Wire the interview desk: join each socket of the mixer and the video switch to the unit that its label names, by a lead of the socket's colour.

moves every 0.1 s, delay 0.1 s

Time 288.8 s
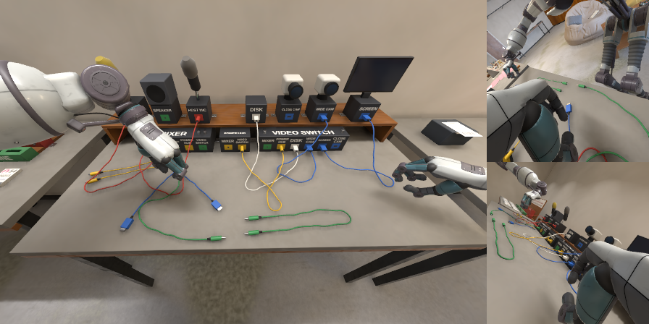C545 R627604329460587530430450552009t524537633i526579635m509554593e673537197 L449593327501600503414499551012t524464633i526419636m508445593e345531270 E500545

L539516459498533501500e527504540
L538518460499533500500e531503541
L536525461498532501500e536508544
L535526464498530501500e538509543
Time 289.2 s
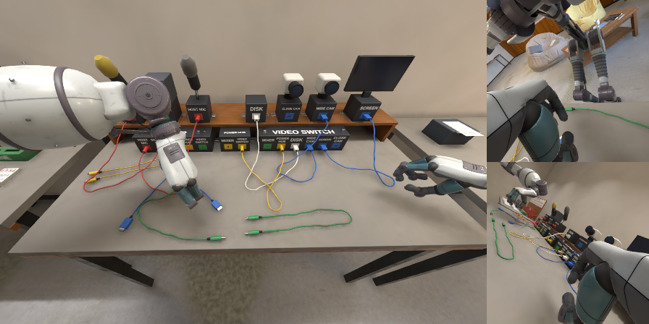C545 R627603329460587530430450552009t524537633i526579635m509554593e673537197 L464597311501600502445499584012t524464633i526419636m508445593e355530285 E500545

L532527467499527501500e540512540
L521527477499518501500e528513527
L510526488500509500500e516513514
L502518496
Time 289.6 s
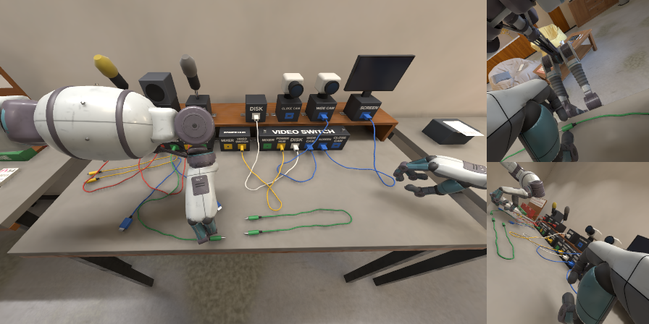C545 R627603329460587530430450552009t524537633i526579635m509554593e673536196 L476608298500600500479500598012t524464633i526419636m508445593e369535300 E500545

hold
hold
hold
hold
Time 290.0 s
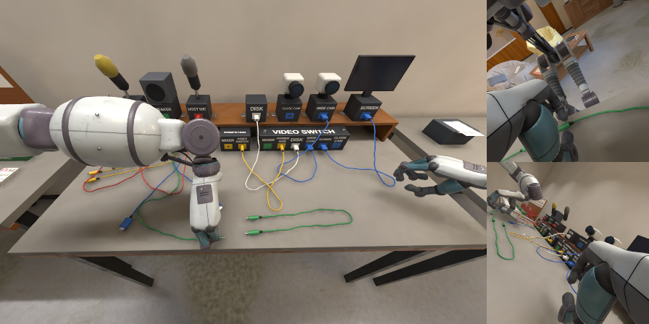C545 R627603329460587530430450552009t524537633i526579635m509554593e674536196 L477612297500600500481500598012t524464633i526419636m508445593e371537302 E500545

L500505493
L500511486
L500516484
L500516489
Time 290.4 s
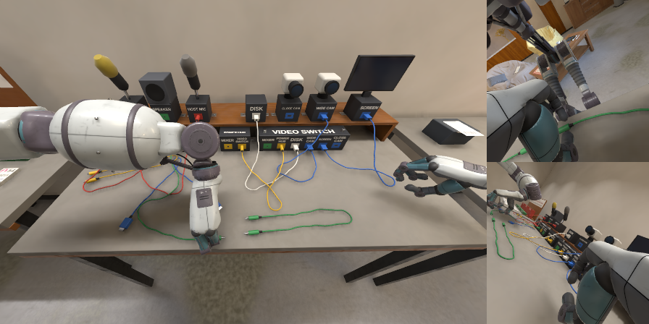C545 R627603329460587530430450552009t524537633i526579635m509554593e673536196 L477614294500600500481500598012t524464633i526419636m508445593e370538301 E500545

L500515494e503505501
L500514497
L500509500
L500504500
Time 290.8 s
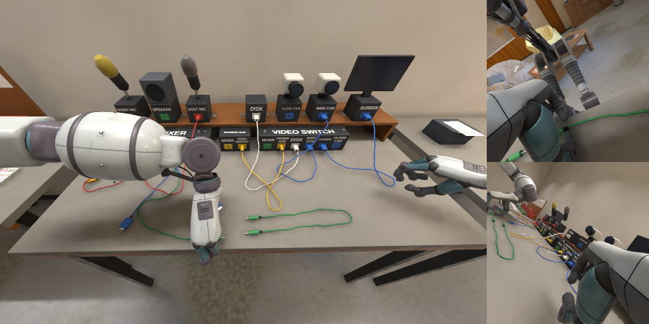C545 R627603329460587530430450552009t524537633i526579635m509554593e673536196 L477620291500600500481500598011t524464633i526419635m508445593e371541301 E500545

Lt500496500i500502501
Lt500495500i500503501
L500503501500501500500
Lt500497500i500503501
